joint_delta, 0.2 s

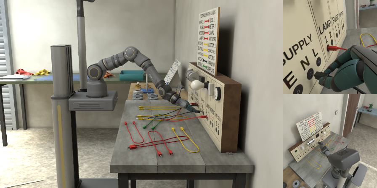R joints 8 58 -21 83 36 -20 60, 649 -289 78, 83 -1 -55, -1 -100 0, 0, tips 13 30 104, 13 49 105, 5 34 54. Torso joints 561. Base. Camera 358 -1824 499, -1 98 -21, 100 1 0

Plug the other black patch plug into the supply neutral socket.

R488519484469532518486500t501512496i502489496m500500500 B500500500
